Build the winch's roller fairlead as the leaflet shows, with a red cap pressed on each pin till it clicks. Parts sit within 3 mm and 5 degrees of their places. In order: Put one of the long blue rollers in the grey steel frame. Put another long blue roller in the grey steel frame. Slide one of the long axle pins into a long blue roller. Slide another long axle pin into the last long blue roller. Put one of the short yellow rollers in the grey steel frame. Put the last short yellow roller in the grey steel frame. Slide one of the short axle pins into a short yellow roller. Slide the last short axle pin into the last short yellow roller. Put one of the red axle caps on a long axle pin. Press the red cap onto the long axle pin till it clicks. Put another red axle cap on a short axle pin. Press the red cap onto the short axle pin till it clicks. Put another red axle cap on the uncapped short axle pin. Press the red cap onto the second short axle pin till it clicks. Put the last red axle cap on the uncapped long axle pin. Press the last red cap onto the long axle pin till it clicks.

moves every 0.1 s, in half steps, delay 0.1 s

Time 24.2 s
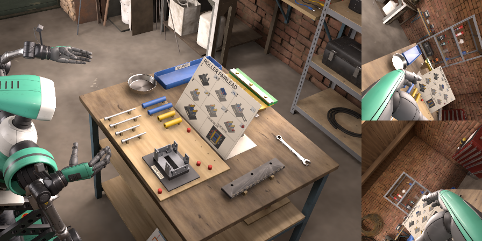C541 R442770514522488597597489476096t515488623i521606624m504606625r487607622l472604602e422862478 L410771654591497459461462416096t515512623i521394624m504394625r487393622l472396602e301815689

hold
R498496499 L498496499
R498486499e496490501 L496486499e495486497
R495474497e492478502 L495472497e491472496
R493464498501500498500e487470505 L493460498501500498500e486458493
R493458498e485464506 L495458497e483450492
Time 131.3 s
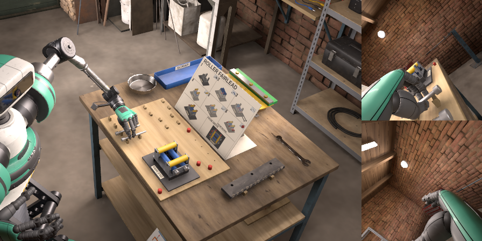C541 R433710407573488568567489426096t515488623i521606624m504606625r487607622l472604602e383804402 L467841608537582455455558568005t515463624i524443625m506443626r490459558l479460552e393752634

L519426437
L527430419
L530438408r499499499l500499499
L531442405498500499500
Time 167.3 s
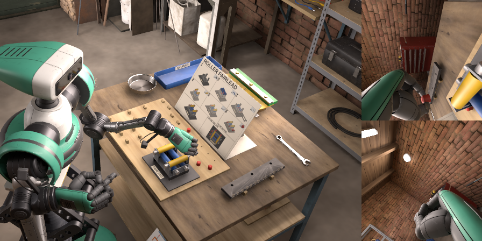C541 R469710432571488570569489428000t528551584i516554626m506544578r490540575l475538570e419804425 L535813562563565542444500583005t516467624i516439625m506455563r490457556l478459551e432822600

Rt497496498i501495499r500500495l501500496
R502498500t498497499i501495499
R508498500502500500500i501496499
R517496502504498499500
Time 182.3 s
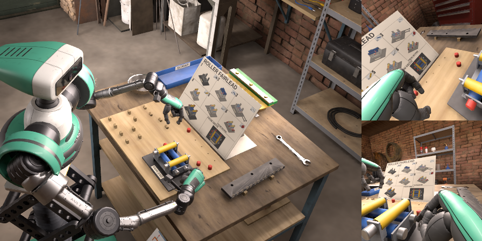C541 R531836553481557580576456549000t521544580i517548625m506544575r490540566l477539559e457797458 L514821613502599488400501491016t514475624i515431625m507457574r490460566l478461559e414810631

L515506511529524491500
L516506513529526491500
L514506513528526489500
L514508513528526489500
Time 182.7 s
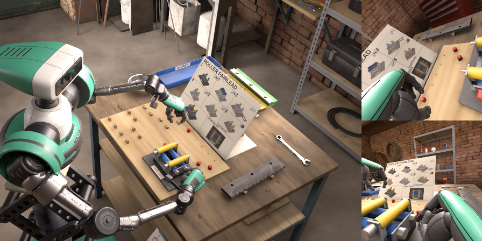C541 R531836553481557580576456549000t521544580i517548625m506544575r490540566l477539559e457797458 L518822616509599508401508509016t514475624i515431625m507457574r490460566l478461559e414807635

L513508511528524489500
L513508511529524491500
Ri499505501 L513508511531526490500
L514506513530526488500
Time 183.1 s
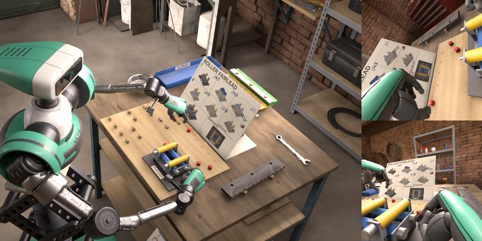C541 R531836553481557580576456549000t521544580i517548625m506544575r490540566l477539559e457797458 L521824619519595525405511529016t514475624i515431625m507457574r490460566l478461559e412804638

L514508513528526489500
Ri499506501 L514510513529524491500
L514514513529524491500
L514514513528526489500
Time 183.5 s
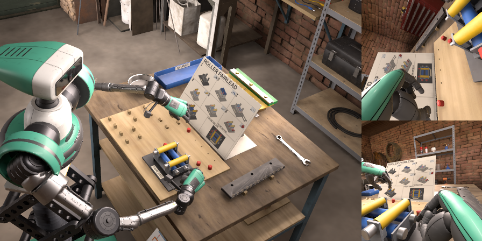C541 R531836553481557580576456549000t521544580i517549625m506544575r490540566l477539559e457797458 L525826622531587539412510547016t514475624i515431625m507457574r490460566l478461559e411800642

L512518514528526489500
L512522514529526491500
L512530514529524491500
Ri499506501 L514540515529524491500
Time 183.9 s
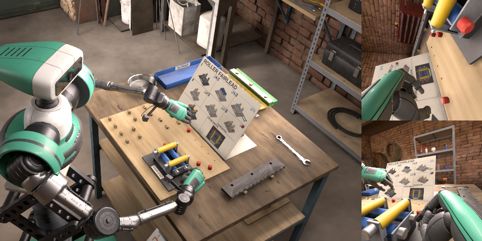C541 R531836553481557580576456549000t521544580i517549625m506544575r490540566l477539559e457797458 L528829625545575549423505564016t514475624i515431625m507457574r490460566l478461559e409797644

L511550512523520492500
Ri499507501 L506550507511512495500
L500538502503504497500
L498518500
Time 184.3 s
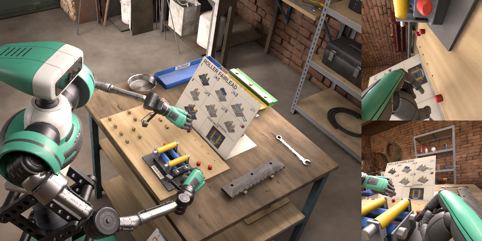C541 R531836553481557580576456549000t521544580i517549625m506544575r490540566l477539559e457797458 L530838627554566552431499573016t514475624i515431625m507457574r490460566l478461559e409796645

Ri499507501
hold
Ri499507501
Ri499507501 L500502502
Ri499508501 L506514507
L511526512
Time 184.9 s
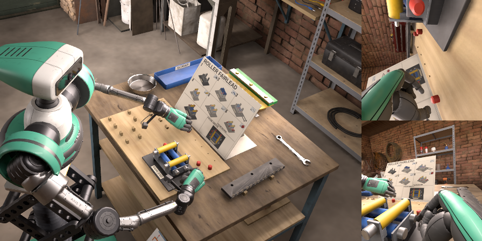C541 R531836553481557580576456549000t521544580i517549625m506544575r490540566l477539559e457797458 L530840627554566552431500573016t514475624i515431625m507457574r490460566l478461559e409797644

L514534513499500502500
L514532513
L509520510
hold
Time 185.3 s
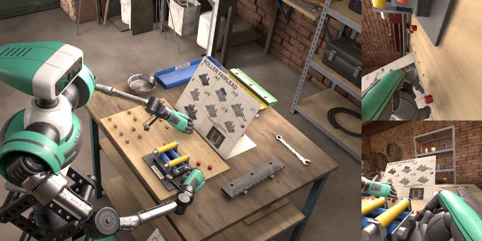C541 R531836553481557580576456549000t521544580i517550625m506544575r490540566l477539559e457797458 L533846629554567552431499573016t514475624i515431625m507457574r490460566l478461559e411798643

L500500500
Lt501498500i500503500
Lt500496500i500505500
Ri499506501 Lt500496500i500505500
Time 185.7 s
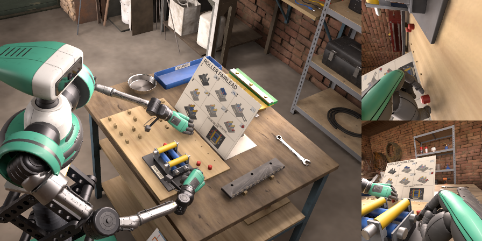C541 R531836553481557580576456549000t521544580i517551625m506544575r490540566l477539559e457797458 L533847630554567552431499573013t515473624i515433625m507457574r490460566l478461559e412798643

Lt500496500i500505500
Lt500497500i500505500
Lt500497500i500505500
Lt500497500i501505500
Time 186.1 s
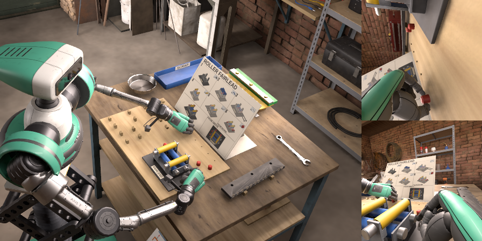C541 R531836553481557580576456549000t521544580i517551625m506544575r490540566l477539559e457797458 L533847630554567552431499573007t515470624i515438626m507457574r490460566l478461559e412798643

Ri499505501 Lt500499500i500503499
Lt501494498i501506497m500500498r500499498l501499499
Lt501489497i501510496m500500497r500500497l501499497
Lm500500497r500500497
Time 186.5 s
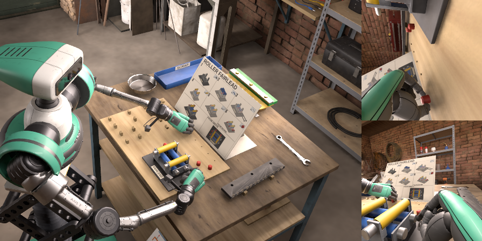C541 R531836553481557580576456549000t521544580i517551625m506544575r490540566l477539559e457797458 L533847630554567552431499573005t515469624i516441625m507456573r490460565l479461559e412798643

Lt501489497i501509497m500500497r500500497l501500497
Lm500500497r500500497
Lm500500497r500500497l500500498
Lm500500497r500500497l500500498
hold
R503496495 L498488500m500500497r500499497l500499498
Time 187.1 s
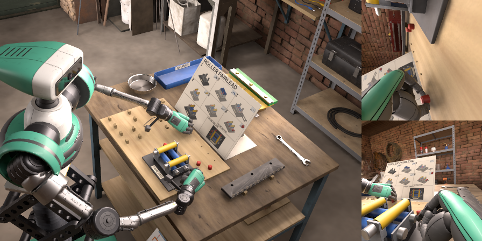C541 R531836553481557580576456549000t521544580i517550625m506544575r490540566l477539559e457797458 L533847630554567552431499573005t515468624i516441625m507456568r490460560l479460554e412798643

R512492481 L500470500
R510488466500496492500i500502500 L503450487m500500497l500499498
R493484458498492478500i500498500 L507436461499500502500
R475482459498486468500i500498499 L512438441492502508500m500499498r500499499l500499499
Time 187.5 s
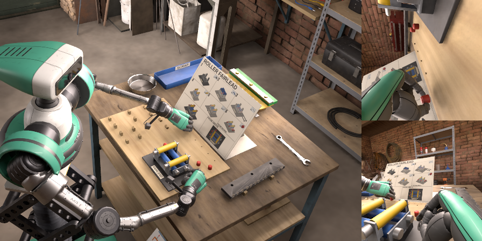C541 R533835550482557580574455549000t521544580i517550625m506544575r490540566l477539559e457796457 L533842629554567552431499573005t515468624i516441625m507456565r490459557l478459552e412796645

R463482462497484466500 L513452437482506517500
R459484469497482466500 L510470444475508525500e550478510
R460484471497482466500 L510480452472508528500r499498499
R460484473497482464500 L510484460470508528500
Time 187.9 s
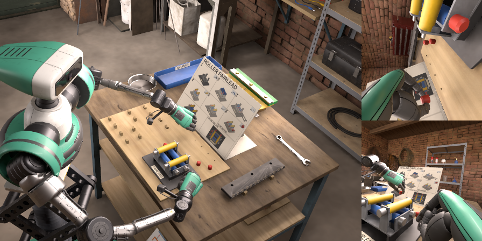C541 R527831542488563577557441557000t521544580i517548624m506544575r490540566l477539559e453797448 L535832617548577543433500575005t515468624i516441625m507455563r490458556l478458551e420793646

R460486471499484463500 L509486465470508526500
R461486475499484465500 L509488465470508526500
R463488478497482466500 L509490465470508528500
R465488486497482466500 L511488464472508528500
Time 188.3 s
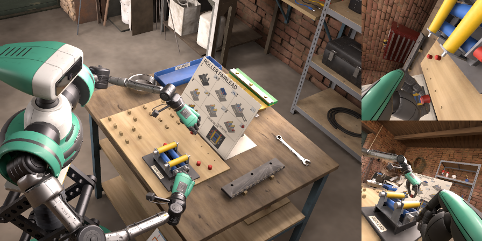C541 R519829537496566575534431564000t521544580i517548624m506544575r490540566l477539559e447798441 L537830608533591524437502578005t515468624i516441625m507455563r490457556l478458551e429792645

R466490490497482466500 L510490466472508528500
R467492494497482466500 L510492466472508528500
R470494497499482463500 L510490466470508526500
R472496503499482465500 L509490465470508526500
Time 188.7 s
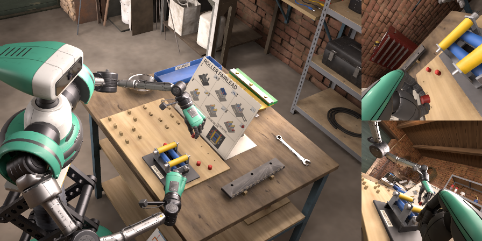C541 R512826535505569573504427568000t521544580i517548624m506544575r490540566l477539559e444798436 L538829600512599501441506581005t515468624i516441625m507455563r490457556l478458551e441794638

R473496507497484466500 L509492465472508526500
R476498512497484466500 L512492466472508528500
R477500516497482464500 L512492466472508528500
R479500522497482464500 L510494466472508528500
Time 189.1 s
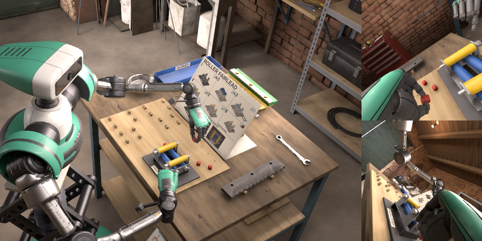C541 R507826536514568572479431569000t521544580i517548624m506544575r490540566l477539559e443799436 L539827592493598481444512582005t515468624i516441625m507455563r490457556l478458551e452795630

R480500526497482464500 L510494466472508528500
R480502528497484466500 L509494465472508526500
R482504527497484466500 L509496463472508526500
R482504527499482465500 L505502462472508528500
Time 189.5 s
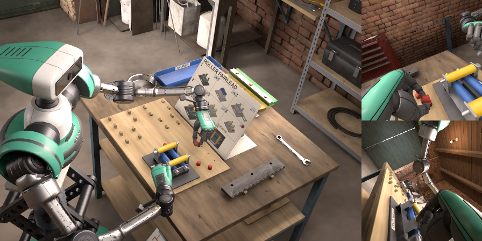C541 R504826541521565573457439567000t521544580i517548624m506544575r490540566l477539559e444799438 L540826585475590465446517582005t515468624i516441625m507455563r490457556l478458551e459793623

R485504529499482465500 L502504458472508528500
R493508531498486469500 L493512458477508522500
R508510531496490478500 L483520465485506514500
R514510521499494488500 L482520478494502508500
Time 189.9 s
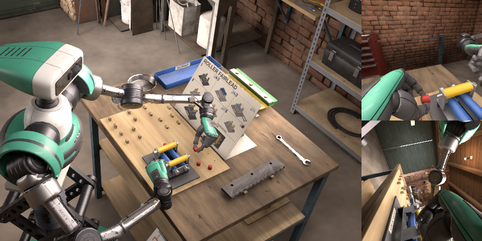C541 R502828548528560575435455561000t521544580i517548624m506544575r490540566l477539559e447800442 L539827575456575451447523582005t515468624i516441625m507455563r490457556l478458551e468790612

R509502512 L489510490
hold
L498498500500500500500
R500500498
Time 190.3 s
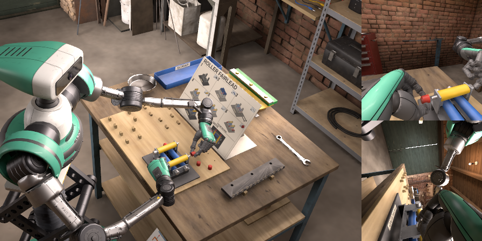C541 R503828550529559575432457560000t521544580i517548624m506544575r490540566l477539559e448800444 L537828573454573450447523582005t515468624i516441625m507455563r490457556l478458551e467792612

L500500500t502489497i501509498
R505500503 L498502499
R510500506500498502500 L497502497
R512500507 L495504497498500500500
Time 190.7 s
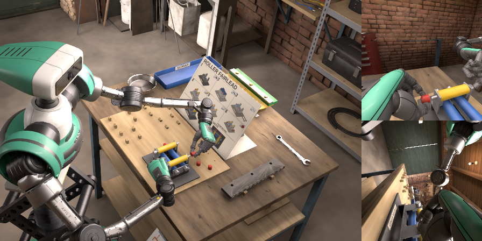C541 R504828550529559575432457560000t521544580i517548624m506544575r490540566l477539559e448800445 L537829573454573450447523582005t515468624i516440626m507455563r490457556l478458551e467792612

R512500505500498502500 L495502495
R509500504499498502500 L492502494
R509500504i499503501 L490500492500502500500
L488500493
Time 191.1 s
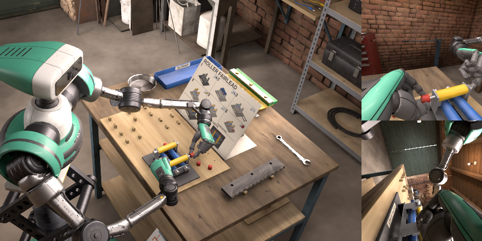C541 R505829551526560576432456558000t521544580i517549624m506544575r490540566l477539559e450800447 L536829572454573449447524582005t516468624i515440626m507455563r490457556l478458551e466794612

L488500493
L490502494
L495502495
Ri500501501 L495502497
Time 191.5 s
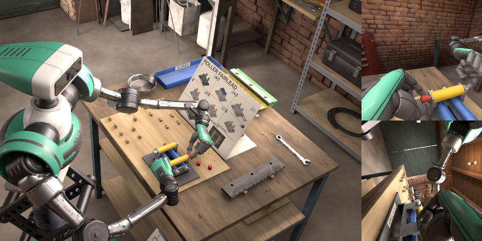C541 R505829551526560576432456558000t521544580i517549625m506544575r490540566l477539559e450799448 L533829570454573449448524582005t515468624i515440626m507455563r490457556l478458551e463796614

hold
Ri500499500 Lt502491497i502511496
Ri500498499
Ri500497499
